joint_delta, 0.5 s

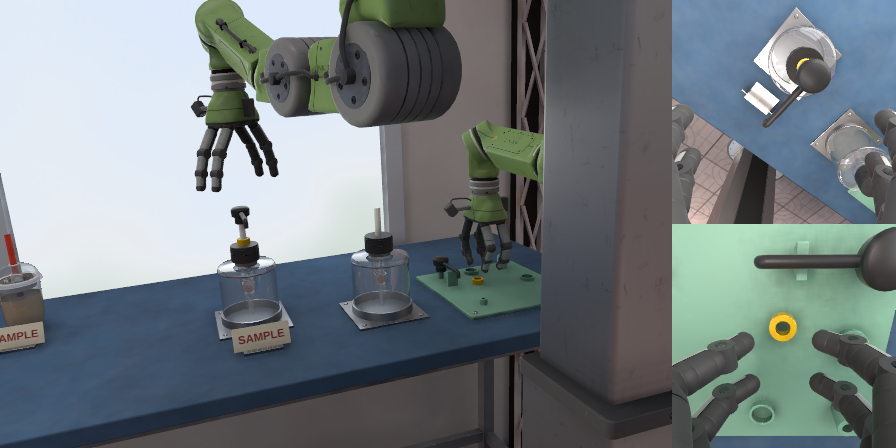R joints -2 10 21 64 141 116 142, 533 -183 48, 0 0 -100, 100 2 0, 41, tips 18 -29 146, 18 28 146, -18 28 146, -18 -27 146. L joints 15 -4 84 35 115 154 -130, 520 318 288, 0 0 -100, 65 -76 0, 126, tips 18 74 147, 18 -74 147, -18 -74 147, -18 74 147. Torso joints 847. Base. Camera -458 411 424, 94 -25 -24, -28 -96 -7

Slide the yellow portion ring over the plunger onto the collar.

R499524453468541420542486t500508499i500491499m500491498r500509498 B500500500
